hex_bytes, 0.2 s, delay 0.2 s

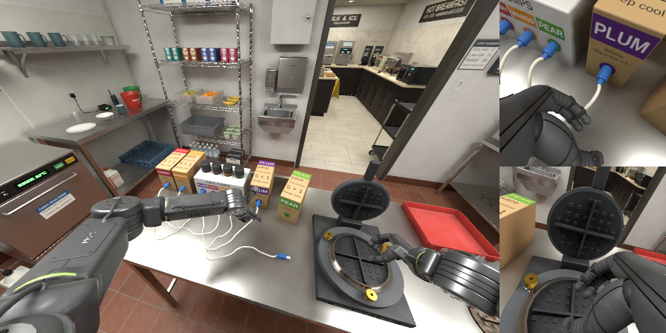R 353 479 231, -32 92 22, 56 0 83, 32, tips 13 17 104, 19 62 106, 5 62 105, -8 34 55, -17 33 50. L 28 582 417, 68 73 -8, 48 -52 -71, 33, tips 13 -17 105, 20 -62 105, 5 -62 105, -8 -34 55, -18 -33 50. Base. Camera 682, 0 60 80, 100 0 0

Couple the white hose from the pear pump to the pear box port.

7FC8028008008008009958008008008008008008008008008008008008008008007B08B886C83774F99B976800800800800800800800800800800800800800800800800800800
